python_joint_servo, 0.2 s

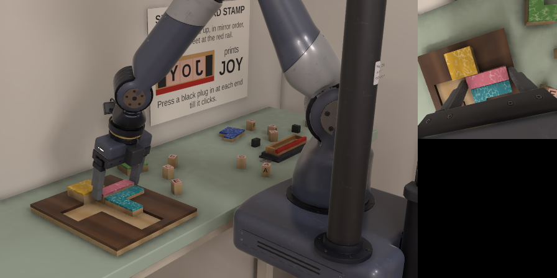R joints -37 37 106 -23 25 -127, 423 228 38, 29 1 -96, 6 -100 1, 89. Torso joints 494. Camera -434 845 496, 66 -68 -32, -72 -70 1
arm.servo_j([-0.644, 0.643, 1.851, -0.398, 0.436, -2.218])
arm.gripper.move(0.089)
torso.move(0.494)

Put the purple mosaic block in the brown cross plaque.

arm.servo_j([-0.633, 0.594, 1.854, -0.357, 0.474, -2.253])
